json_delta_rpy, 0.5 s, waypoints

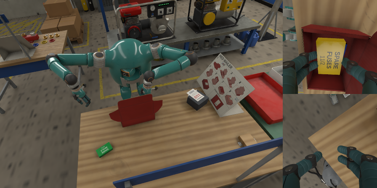R 381 -373 966, 1 0 -100, 45 89 0, 32, tips 0 -25 145, 12 24 147, -12 24 146. L 422 64 927, 4 -19 -98, 99 17 0, 46, tips 0 32 145, 12 -32 147, -12 -32 146. Base. Camera 1159 2 1812, -68 4 -73, 14 99 -8

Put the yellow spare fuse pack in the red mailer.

{"right": {"position": {"x": 0.3, "y": 0.3, "z": 0.2}, "rotation": {"roll": 0.1, "pitch": 0.0, "yaw": 0.0}, "thumb": {"thumb_x": 0.0, "thumb_y": 0.3, "thumb_z": 0.0}, "index": {"index_x": 0.0, "index_y": 0.1, "index_z": -0.1}, "middle": {"middle_x": 0.0, "middle_y": 0.1, "middle_z": -0.1}}, "left": {"position": {"x": 13.8, "y": -26.8, "z": 0.0}, "rotation": {"roll": -0.8, "pitch": 0.0, "yaw": -4.4}, "grip": 0.25, "thumb": {"thumb_x": 0.0, "thumb_y": -12.9, "thumb_z": -2.9}, "index": {"index_x": 0.0, "index_y": 10.0, "index_z": -1.9}, "middle": {"middle_x": 0.0, "middle_y": 9.9, "middle_z": -1.8}}, "base": {"forward": 0.0, "left": 0.2, "turn_left": 0.0}}
